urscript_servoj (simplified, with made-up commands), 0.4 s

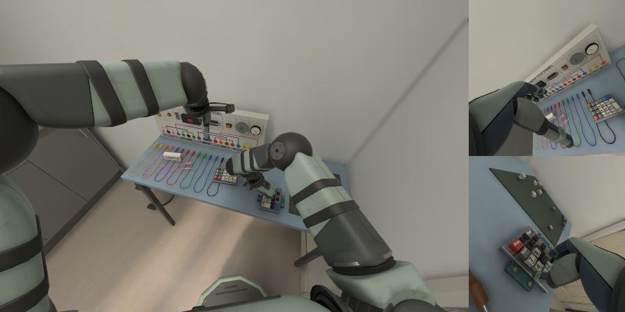R joints 104 -6 29 78 71 -34 94, 464 -197 41, 0 0 -100, -42 -91 -1, 13, tips 13 21 105, 13 56 106, 6 37 58, -8 35 51. L joints 147 -1 43 85 44 -24 -3, 571 27 360, 0 0 -100, -100 0 0, 81, tips 13 10 103, 18 -89 104, 3 -89 105, -11 -90 102. Torso joints 772. Base. Camera 135 -10 684, 67 -9 -73, -13 -99 0
right: servoj([1.8212, -0.1083, 0.5076, 1.3608, 1.2305, -0.5976, 1.6421])
right: rq_move(214)
right: set_thumb([0.013, 0.021, 0.105])
right: set_index([0.013, 0.056, 0.106])
right: set_middle([0.006, 0.037, 0.058])
right: set_ring([-0.008, 0.035, 0.051])
left: servoj([2.5704, -0.0193, 0.7509, 1.4775, 0.7707, -0.4199, -0.0494])
left: rq_move(0)
left: set_thumb([0.013, 0.010, 0.103])
left: set_index([0.018, -0.089, 0.104])
left: set_middle([0.003, -0.089, 0.105])
left: set_ring([-0.011, -0.090, 0.102])
set_torso([0.772])
set_base([0.000, 0.000, 0.0000])

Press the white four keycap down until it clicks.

right: servoj([1.8806, -0.0397, 0.5725, 1.4406, 1.1910, -0.5544, 1.6779])
right: rq_move(206)
right: set_thumb([0.013, 0.020, 0.105])
right: set_index([0.013, 0.059, 0.106])
right: set_middle([0.006, 0.037, 0.061])
right: set_ring([-0.008, 0.034, 0.055])
